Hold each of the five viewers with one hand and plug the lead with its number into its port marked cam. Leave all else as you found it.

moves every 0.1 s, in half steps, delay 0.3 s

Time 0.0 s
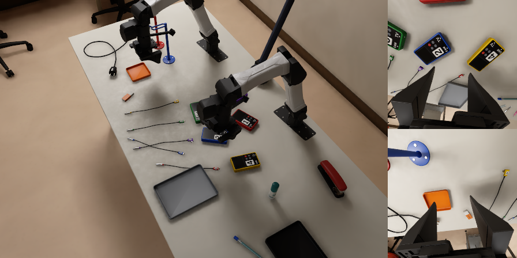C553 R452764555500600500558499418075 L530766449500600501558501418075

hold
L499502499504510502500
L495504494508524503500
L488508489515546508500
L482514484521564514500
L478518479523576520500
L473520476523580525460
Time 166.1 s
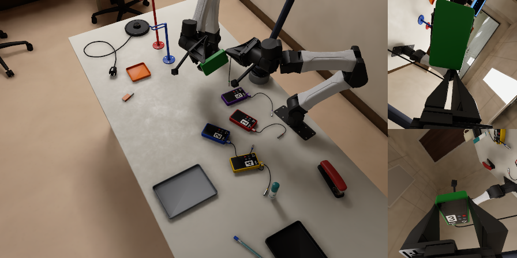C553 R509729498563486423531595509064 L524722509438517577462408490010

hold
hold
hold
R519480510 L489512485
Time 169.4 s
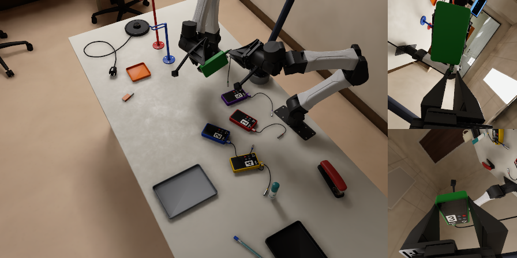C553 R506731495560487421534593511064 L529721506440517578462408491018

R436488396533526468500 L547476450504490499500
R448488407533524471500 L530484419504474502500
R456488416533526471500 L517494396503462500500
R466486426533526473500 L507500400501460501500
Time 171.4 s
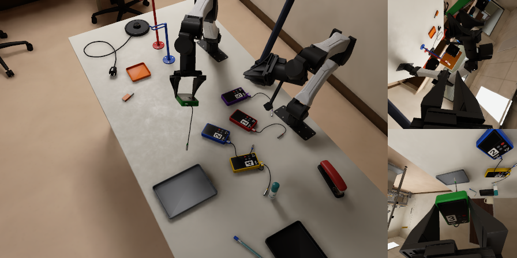C553 R488744475497577437595521522064 L539717474417518553466409477018

R533594581536502492500
R531602580532502493500
R526608574527500494500
R516598548519502497500
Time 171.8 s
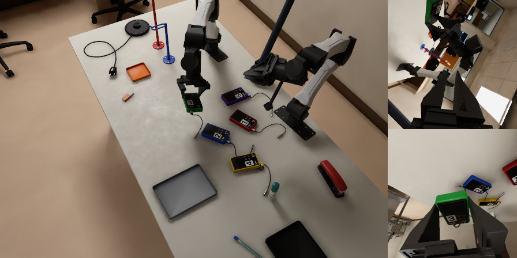C553 R494763492499593464597510523064 L539717474417518553465409477018

R507582520510502499500
R503562503
R500546500
R499530499
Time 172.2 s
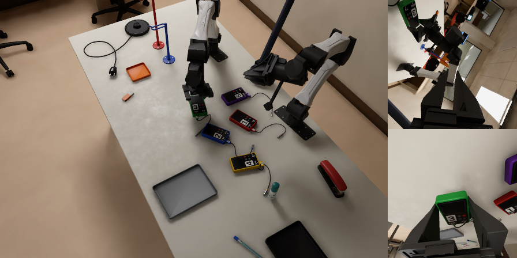C553 R498782504503598481597502524064 L539717474417518553465409477018

R499520499
hold
R499504496499500501510
R500500497
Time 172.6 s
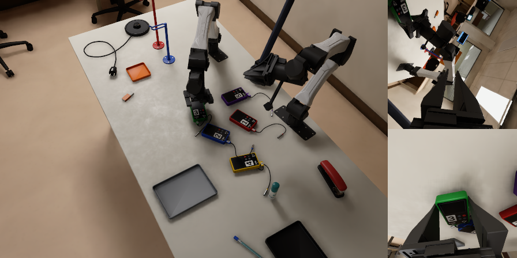C553 R499790505503598482597502524064 L539717474417518553465409477018

R500496497
R499494499
R497492500
hold
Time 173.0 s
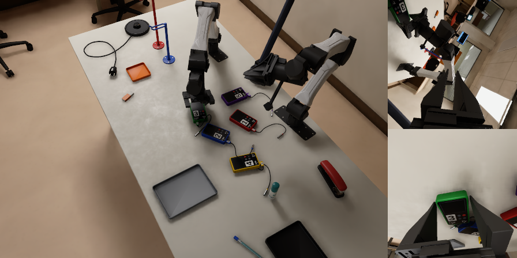C553 R499791505503598481597502524074 L539717474417518553465409477018

hold
hold
R499472501
R496446501500502500500
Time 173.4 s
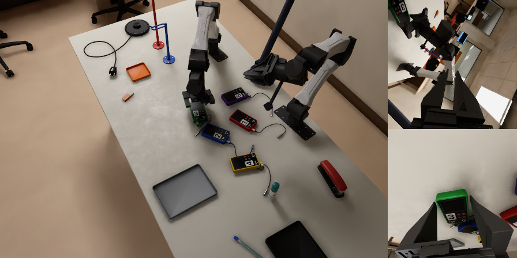C553 R499790504503598481597502524074 L539717474417518553465409477018

R484416509500506500500
R470400524500510500500
R448400541500518500500
R433408557500522500500
R428416570500526500500
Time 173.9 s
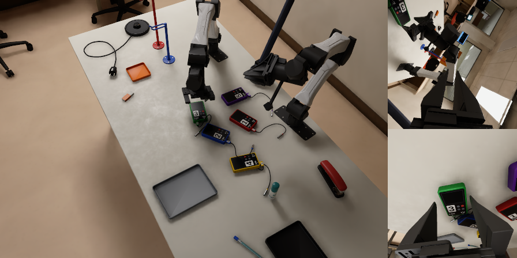C553 R497779505503598481597502522074 L539717474417518553465409478018

R431422578500528500500
R435428586500530500500
R442434588500530500500
R453444583500528500500
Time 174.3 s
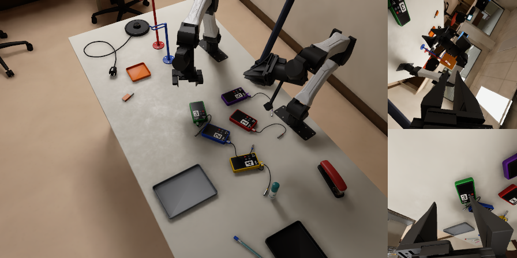C553 R485762516499598480600502508074 L539717474417518553465409478018

R465454572501522499500
R476466554501518499500
R484476539500512500500
R492486524
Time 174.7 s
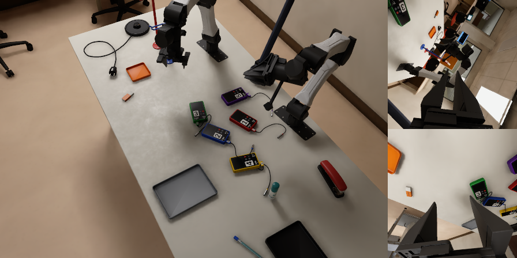C553 R474751532496598481599502489074 L539717474417518553465409478018

R499492511
hold
hold
L501500504501502501540
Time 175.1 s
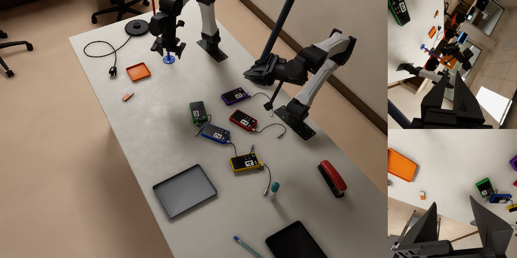C553 R471747538494598481598502482074 L539717474417518553465409478018

L501500504501502501540
L500500500500500500540
L500498500500500500523
hold
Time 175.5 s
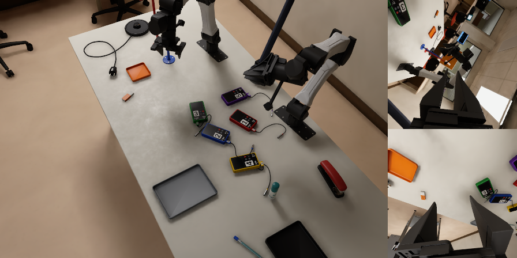C553 R471747538494598481598502482074 L539717475417518554466409478042

hold
hold
hold
hold
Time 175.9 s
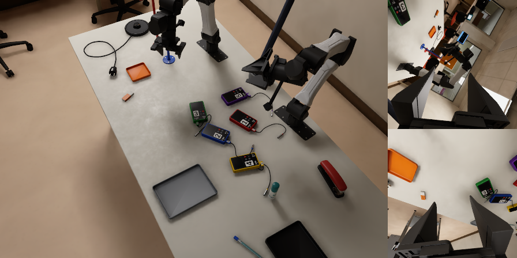C553 R471747538494598481598502482074 L539717475417518554466409478075

hold
hold
hold
hold
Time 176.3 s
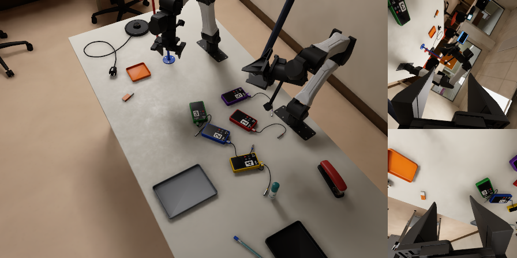C553 R471747538494598481598502482074 L539717475417518554466409478075

hold
hold
hold
hold
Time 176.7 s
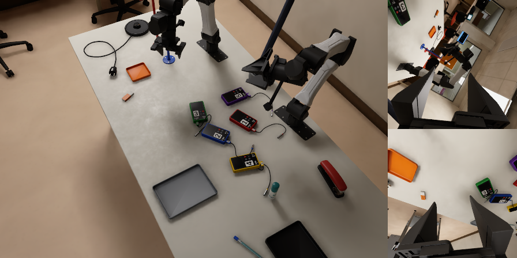C553 R471747538494598481598502482074 L539717475417518554466409478075

done
